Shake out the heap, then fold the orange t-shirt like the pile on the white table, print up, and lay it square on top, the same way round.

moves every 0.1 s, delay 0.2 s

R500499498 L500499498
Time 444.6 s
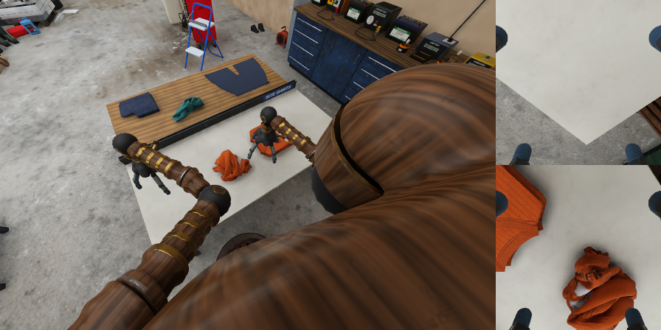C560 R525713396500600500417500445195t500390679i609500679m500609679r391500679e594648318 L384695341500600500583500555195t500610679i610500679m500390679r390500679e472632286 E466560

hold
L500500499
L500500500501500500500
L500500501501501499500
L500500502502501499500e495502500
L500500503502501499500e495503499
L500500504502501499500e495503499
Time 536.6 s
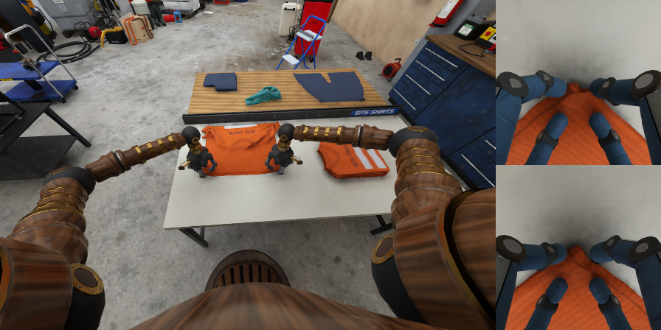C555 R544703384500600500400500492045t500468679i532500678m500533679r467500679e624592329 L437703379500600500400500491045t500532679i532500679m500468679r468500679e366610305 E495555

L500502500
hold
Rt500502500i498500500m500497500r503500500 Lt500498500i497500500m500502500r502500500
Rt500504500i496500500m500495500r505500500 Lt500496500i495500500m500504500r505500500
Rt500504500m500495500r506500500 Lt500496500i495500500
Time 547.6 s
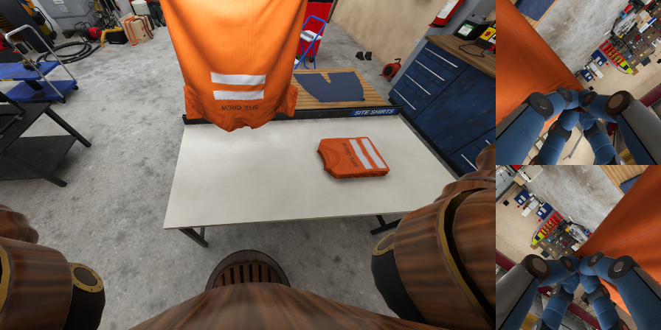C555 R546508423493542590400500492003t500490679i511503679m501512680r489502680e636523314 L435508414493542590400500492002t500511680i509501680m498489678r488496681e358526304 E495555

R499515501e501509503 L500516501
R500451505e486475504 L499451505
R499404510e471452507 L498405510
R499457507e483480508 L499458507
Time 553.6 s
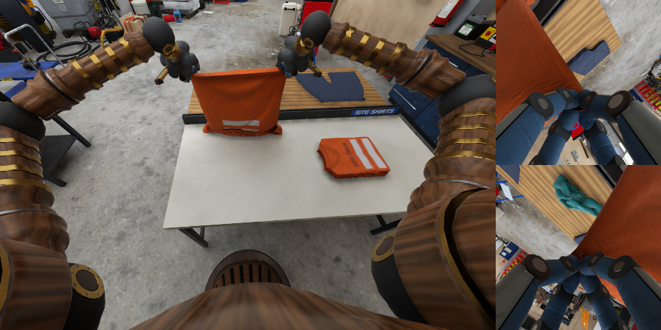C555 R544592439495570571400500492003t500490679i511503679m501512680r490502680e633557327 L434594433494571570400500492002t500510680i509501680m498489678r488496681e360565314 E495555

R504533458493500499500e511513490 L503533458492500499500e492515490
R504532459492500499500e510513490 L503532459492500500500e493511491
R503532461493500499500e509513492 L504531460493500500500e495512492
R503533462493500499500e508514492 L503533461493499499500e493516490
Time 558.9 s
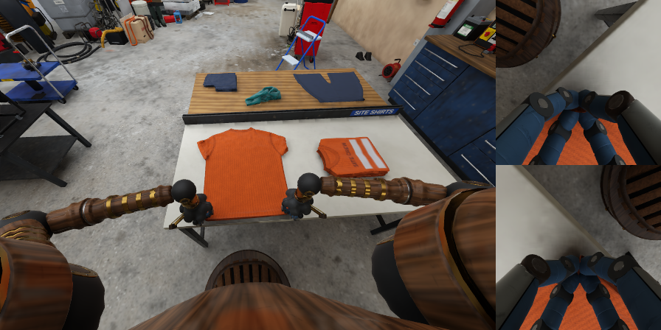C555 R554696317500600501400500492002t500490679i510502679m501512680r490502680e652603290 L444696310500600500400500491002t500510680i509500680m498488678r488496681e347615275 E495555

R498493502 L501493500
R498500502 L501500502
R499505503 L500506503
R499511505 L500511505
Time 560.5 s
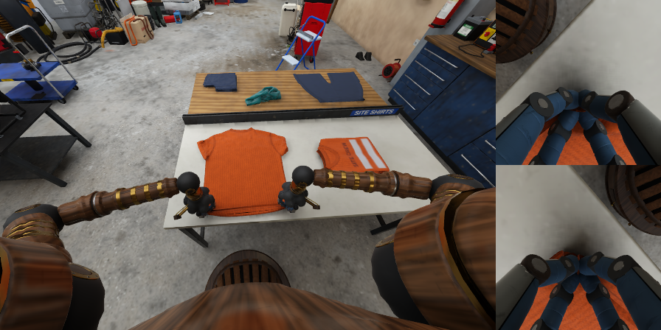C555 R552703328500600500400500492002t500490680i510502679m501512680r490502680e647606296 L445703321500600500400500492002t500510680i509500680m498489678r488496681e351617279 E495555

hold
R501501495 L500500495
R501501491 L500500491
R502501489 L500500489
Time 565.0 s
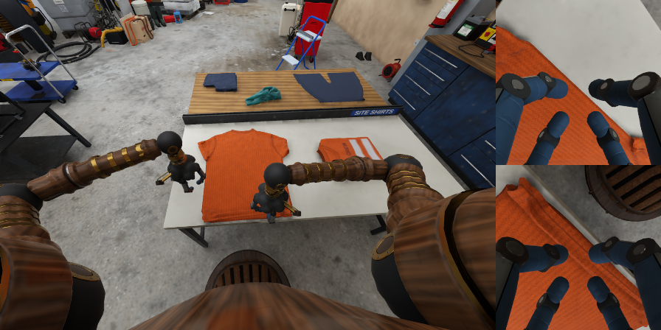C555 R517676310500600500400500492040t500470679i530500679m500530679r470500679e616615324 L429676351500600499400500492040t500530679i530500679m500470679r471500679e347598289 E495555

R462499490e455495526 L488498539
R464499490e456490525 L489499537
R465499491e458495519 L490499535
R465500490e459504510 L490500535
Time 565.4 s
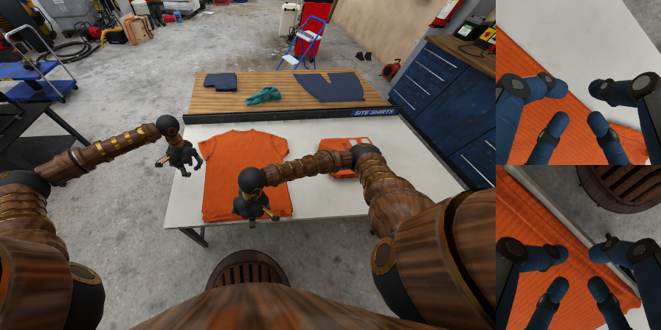C555 R499675306501600500400501492040t500470679i530500679m500530679r470500679e594612338 L423675369500600499400500492040t500530679i530500679m500470679r471500679e351595296 E495555

R465500490 L491500535
R465500490 L491500535
R464500491 L492500535
R464501490 L492501534e517496521
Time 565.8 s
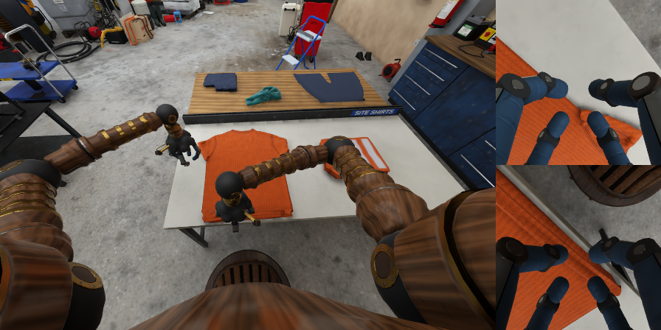C555 R483675302501600500400501492040t500470679i530500679m500530679r470500679e575615341 L419675385500600499400500492040t500530679i530500679m500470679r471500679e357594304 E495555

R465501490 L492502534e518496521
R465501490 L492502534e520497521
R465501490 L493503533e521498520
R465501490 L495502527
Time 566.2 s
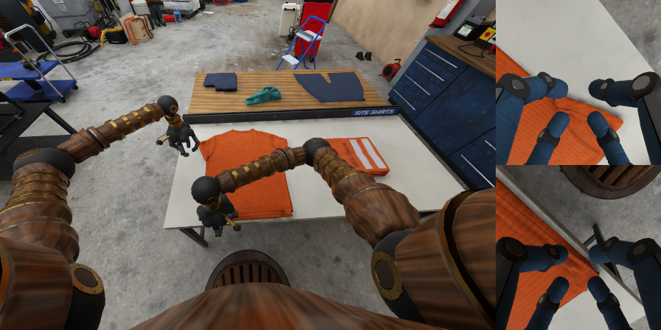C555 R468676299501600500400501492040t500470679i530500679m500530679r470500679e561617342 L415676399500600499400500492040t500530679i530500679m500470679r471500679e362592310 E495555

R464502490e464499497 L498501514
R464503490e464497496 L500499503
R464502490
R470502491500500501500
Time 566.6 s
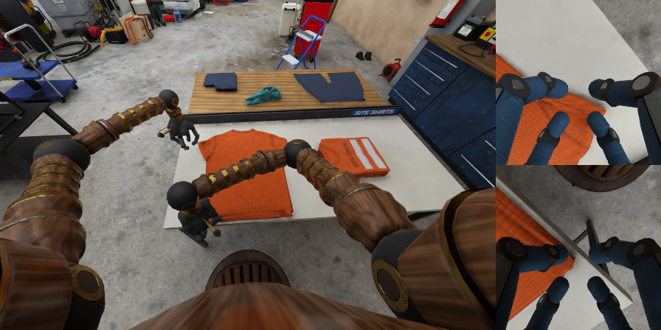C555 R450677294501600500400501492040t500470679i530500679m500530679r470500679e539616339 L413677410500600499400500492040t500530679i530500679m500470679r471500679e369591316 E495555

R485501495
hold
hold
hold
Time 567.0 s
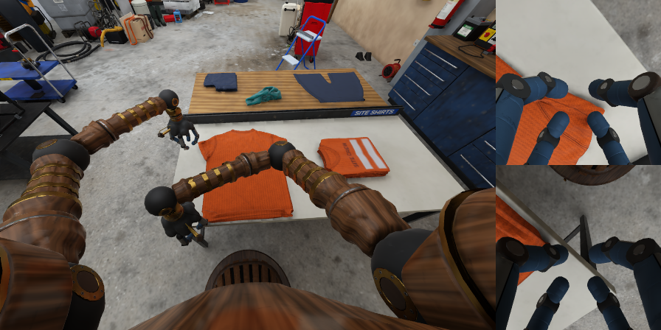C555 R440678292501600500400501492040t500470679i530500679m500530679r470500679e532617338 L413677411500600500400500492040t500530679i530500679m500470679r471500679e370591317 E495555

hold
hold
L501499500
hold
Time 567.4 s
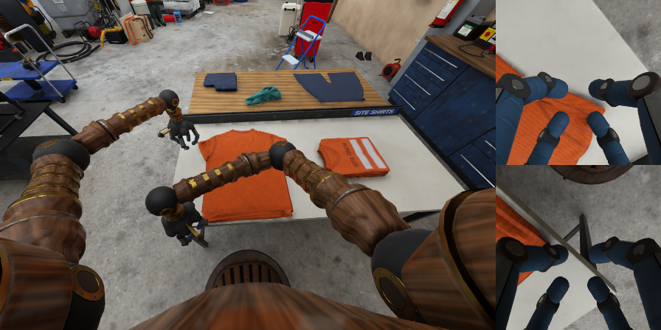C555 R440678292500600500400500492040t500470679i530500679m500530679r470500679e532617338 L413677410500600500400500492040t500530679i530500679m500470679r471500679e369592316 E495555

hold
hold
hold
B502499500
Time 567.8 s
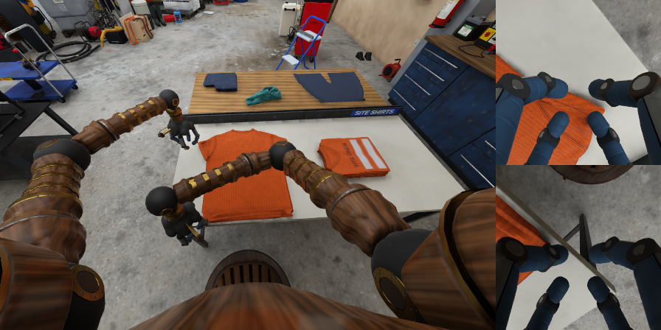C555 R440678292500600500400500492040t500470679i530500679m500530679r470500679e532617338 L413677411500600500400500492040t500530679i530500679m500470679r471500679e369592317 E495555

B508496500
B518492500
B527488500
B533485500
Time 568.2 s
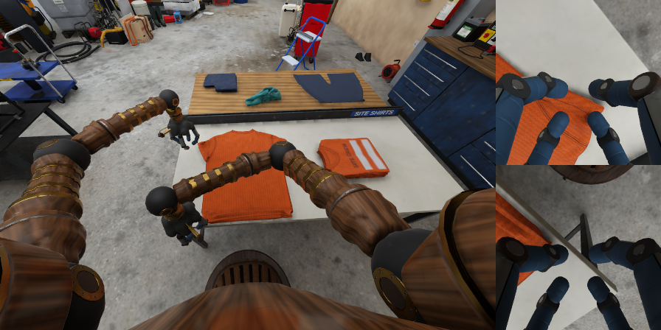C555 R440678293500600500400500492040t500470679i530500679m500530679r470500679e533617338 L413677412500600500400500492040t500530679i530500679m500470679r471500679e370592317 E495555

B535484500
B532486500
B525489500
B515493500
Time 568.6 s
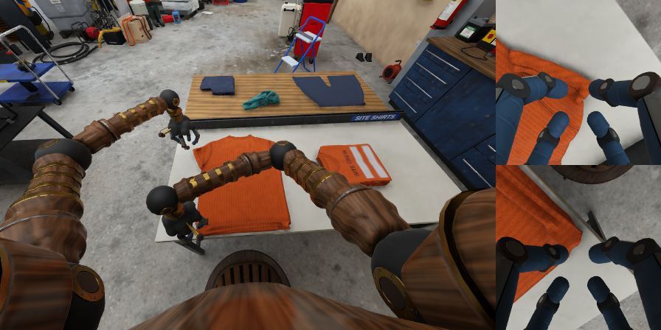C555 R440678292500600500400500492040t500470679i530500679m500530679r470500679e532617337 L413678410500600500400500492040t500530679i530500679m500470679r471500679e369591316 E495555

hold
hold
hold
hold
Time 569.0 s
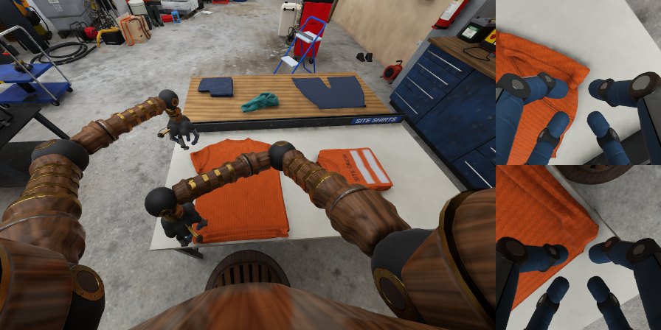C555 R440677291500600500400500492040t500470679i530500679m500530679r470500679e532617337 L413677410500600500400500492040t500530679i530500679m500470679r471500679e369591316 E495555

hold
hold
hold
hold
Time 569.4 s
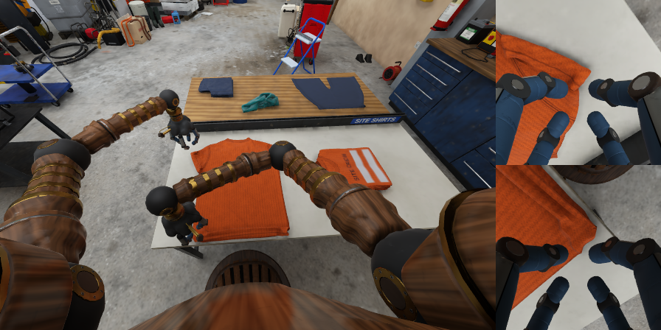C555 R440678292500600500400500492040t500470679i530500679m500530679r470500679e532617338 L413677411500600500400500492040t500530679i530500679m500470679r471500679e370592317 E495555

hold
hold
R501501499 L501500499
R501506500e501507500 L502506499e504508503
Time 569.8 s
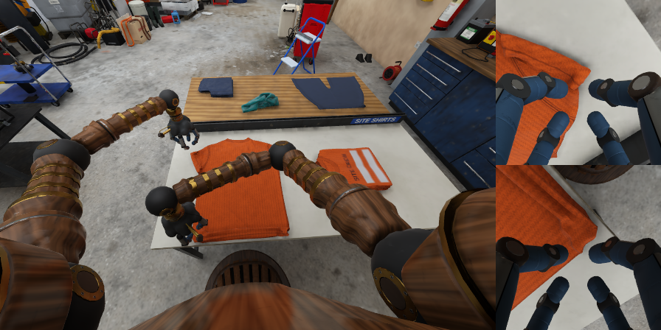C555 R440678292500600500400500492040t500470679i530500679m500530679r470500679e532617338 L413677411500600500400500492040t500530679i530500679m500470679r471500679e369592317 E495555

R502514500e501515501 L502514499e503516503
R502520499e501521501 L501520499e503522502
R501519499e500521501 L500519500e503522502
R500514499e500516500 L501514499e503517502
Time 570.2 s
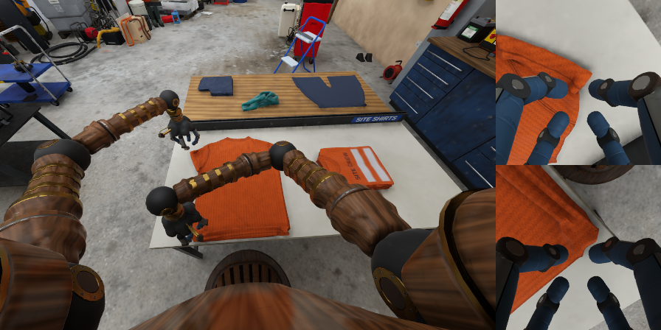C555 R440678292500600500400500492040t500470679i530500679m500530679r470500679e532616338 L413678411500600500400500492040t500530679i530500679m500470679r471500679e369590317 E495555

R501507499e500507500 Le503509502
hold
L501499499
L501500499
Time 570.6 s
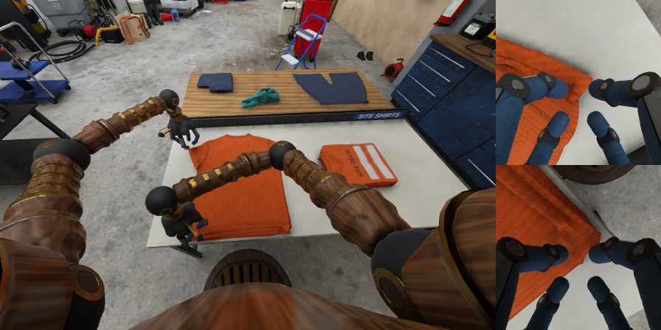C555 R440678292500600500400500492040t500470679i530500679m500530679r470500679e532617338 L413677411500600500400500492040t500530679i530500679m500470679r471500679e369592317 E495555

hold
R500501499 L501500499
R499509498 L501508499
R498518496 L501518499
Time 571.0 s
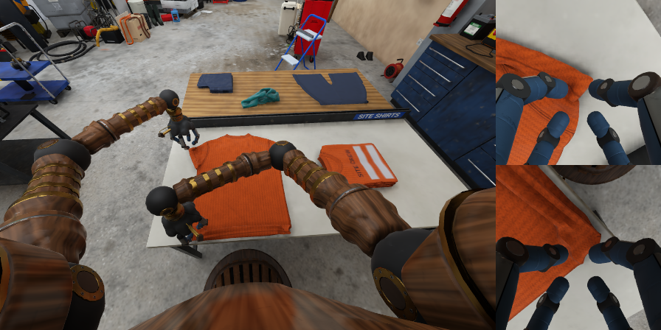C555 R440678292500600500400500492040t500470679i530500679m500530679r470500679e532617338 L413678411500600500400500492040t500530679i530500679m500470679r471500679e370592317 E495555

R497522496 L501523499
R497521497 L502522499
R498518496 L502518499
R498516497 L502516499e507506503
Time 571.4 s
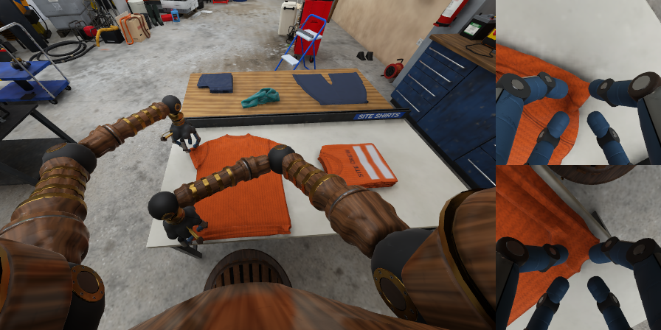C555 R438687291501600500400501492040t500470679i530500679m500530679r470500679e532621335 L413687411500600500400500491040t500530679i530500679m500470679r471500679e372597317 E495555

R498513498 L501513499
R499511498 L500510499
R500507498 L501507499
R500504498 L501504499
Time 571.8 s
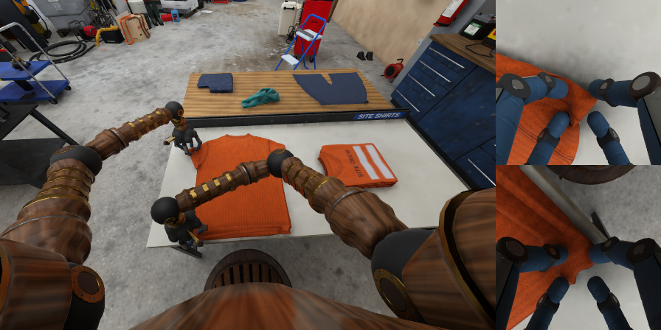C555 R437692290500600500400500492040t500470679i530500679m500530679r470500679e531623334 L413692411500600500400500492040t500530679i530500679m500470679r471500679e373599317 E495555

hold
R501500499
Rt500502500i498500500m500497500r501500500 Lt500497500i498500500m500501500r502500500
Rt500505500i495500500m500495500r504500500 Lt500495500i496500500m500504500r505500500
Rm500495500 Lt500495500
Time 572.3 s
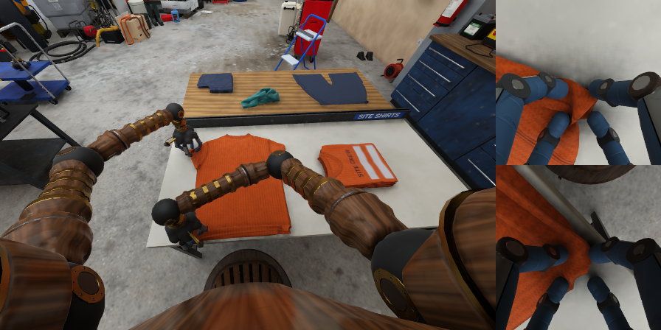C555 R437694290500600500400500492040t500470679i530500679m500530679r470500679e531624333 L413694411500600500400500492040t500530679i530500679m500471679r471500679e374600317 E495555

Rt500505500i495500500m500494500r504500500 L501500499t500495500i496500500m500504500r505500500
Rt500505500i495500500m500494500r505500500 Lt500495500i496500500m500504500r505500500
Rt500505500i495500500m500494500 Lt500495500i496500500m500504500r505500500
Rt500505500i495500500m500494500r505500500 Lt500495500i496500500m500505500r505500500
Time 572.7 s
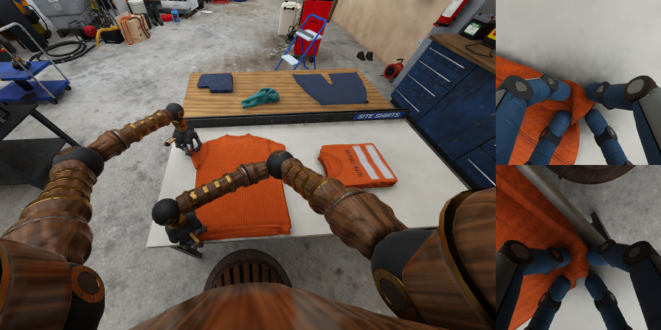C555 R437694290500600500400500492030t500475679i526500679m500524679r473500679e531624333 L413694411500600500400500492031t500524679i526500678m500474679r475500679e374600317 E495555

R501500499t500505500i494500500m500494500r505500500 Lt500494500i496500500m500505500r506500500
Rt500506500i494500500m500494500r505500500 Lt500494500i496500500m500505500r506500500
Rt500506499i494500499m500493499r506500499 Lt500494499i496500500m500505500r506500499
Rt500506499i493500499m500493499r506500499 Lt500494499i495500500m500505500r507500499
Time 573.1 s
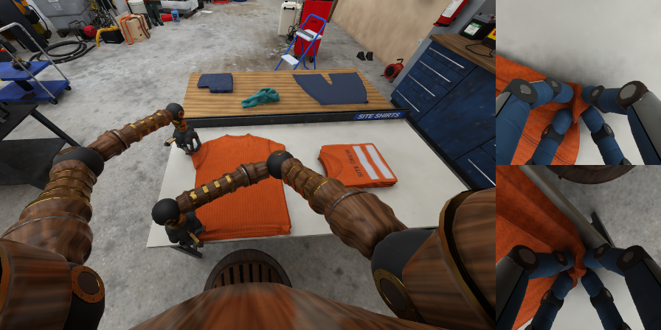C555 R437694290500600500400500492016t500482679i519500680m500517680r478500679e531624333 L413694411500600500400500492018t500517679i521500679m500479679r481500680e374600317 E495555

Rt500506499i493499499m500493499r506500499 Lt500494499i495500500m500506499r507500499
Rt500501499i492499499m500493499r506500500 Lt500494499i495500500m500507499r507500499
Rt500501499i497499498m500491500r507500499 Lt500493499i494500499m500502499r503500498
Rm500490500r508500499 Lt500498499i493500499
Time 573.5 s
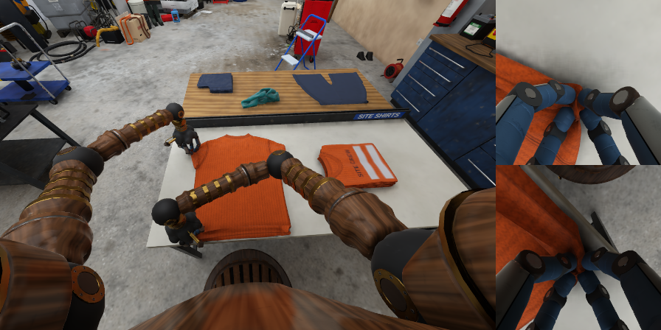C555 R437694290500600500400500492007t500485680i517501681m500512681r482500680e531624333 L413694411500600500400500492011t500513680i518500680m500482680r485500681e374600317 E495555

Rt500507497i488499494m500487495r510501495 Lt500493496i492500496m500509496r511501495
Rt500519489i471499483m500474480r526501483 Lt500481488i476500484m500527484r529501483
Rt500529481i458499470m500461464r539501469 Lt500471480i462500471m500540472r542501470
Rt500532476i454499462m499457456r542501464 Lt500467476i457501465m499543466r547501462
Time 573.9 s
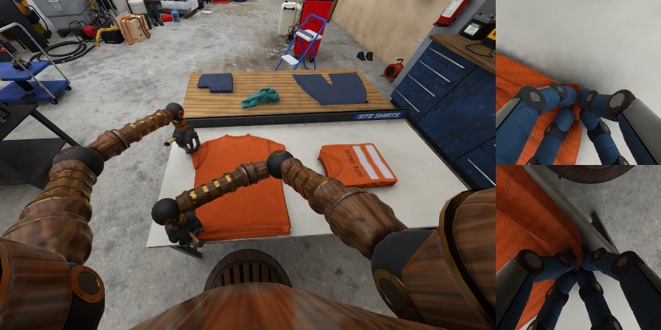C555 R437694290500600500400500492004t500484680i516501680m500507683r485499681e531624333 L413694411500600500400500492009t500512680i516500680m500483680r485499680e374600317 E495555

Rt500531478i455498463m500457459r540502467
Ri456497464m501457461r538501468 Li458501466
Rr538501468
hold
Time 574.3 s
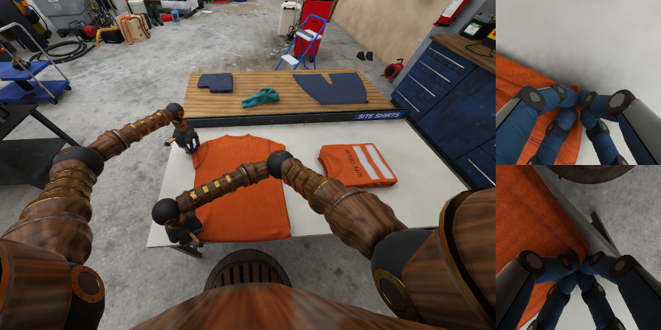C555 R437694290500600500400500492000t500487678i512503679m499507680r490499677e531624333 L413694411500600500400500492004t500510680i514499679m501486678r486499680e374600317 E495555

hold
R502498499 L503495499
R503495499e502496503 L504490499
R504492499e502495504 L506485499
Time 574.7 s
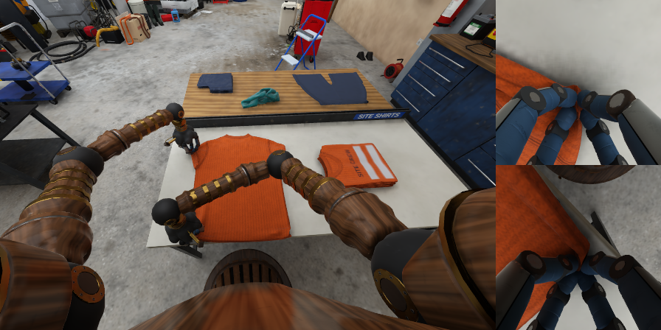C555 R437694290500600500400500492000t500487678i512504679m499507680r490499677e531624333 L413694411500600500400500492004t500510680i514499679m501487678r486499680e374600317 E495555

R505491499e503496504 L508482500
R506490499 L510481500
R507489500 L513481500
R508489500 L516480500
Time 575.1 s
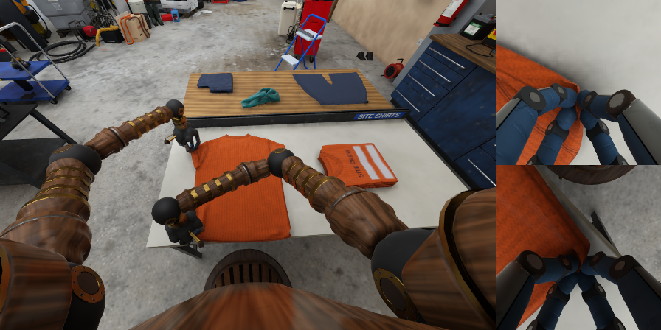C555 R439691290500600500400500492000t500488678i512504679m499507680r490498677e532622335 L416687411500600500400500492004t500510680i514499679m501487678r486499680e373596318 E495555

R510489500 L518479500
R512489499 L521479500e508490510
R513489500 L524481501e510490510
R514490500 L527482501e513492512
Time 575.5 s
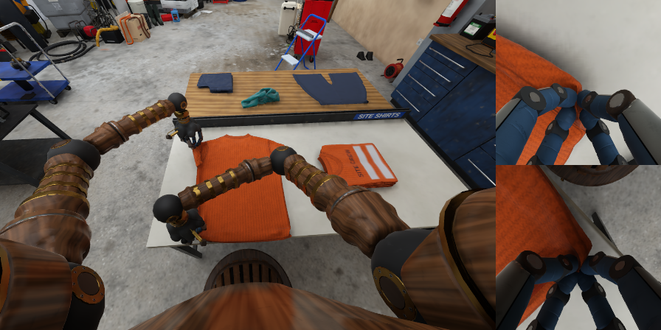C555 R442686290500600500400500492000t500488678i512504679m499507680r490498677e536621336 L423679412500600500400500492004t500510680i514499679m501487678r487499680e375593321 E495555

R516491500 L529482501e515493513
R518492500 L532485501e517494513
R518492500 L533487501
R519494500 L535490501
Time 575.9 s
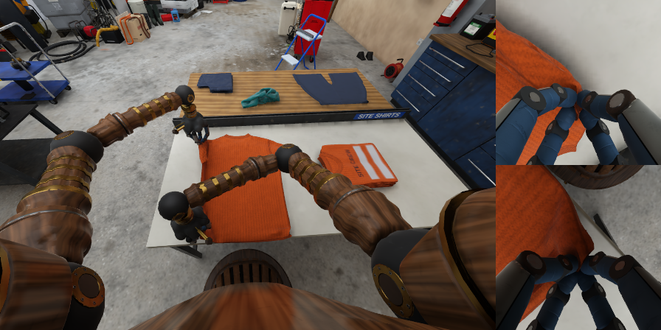C555 R448682291500600500400500492000t500488678i512504679m499507680r490498677e541620338 L434671412500600500400500491004t500510680i514499679m501487678r487499680e380589325 E495555

R520496500 L536493502
R520497500 L536496502
R519499501 L536499501e525499513
R519501500 L536503501e526500512
